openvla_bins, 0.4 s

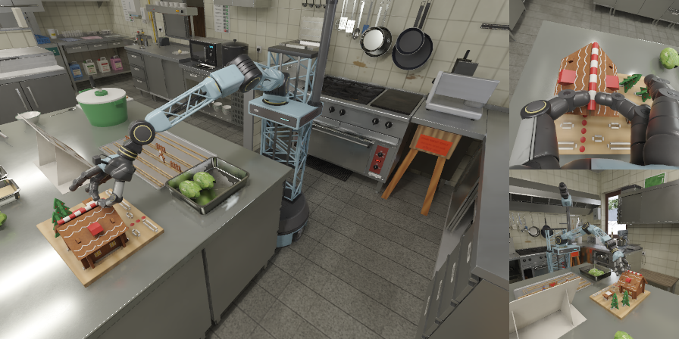R -531 108 867, -52 85 -5, -79 -46 40, 6, tips 0 -18 159, 30 95 176, 0 11 160, -30 101 174. Base. Camera 794, 3 -82 -57

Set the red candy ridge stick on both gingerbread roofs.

128 129 128 128 128 128 0 128 126 129 128 128 128 128 133 131 128 128 128 128 128 128
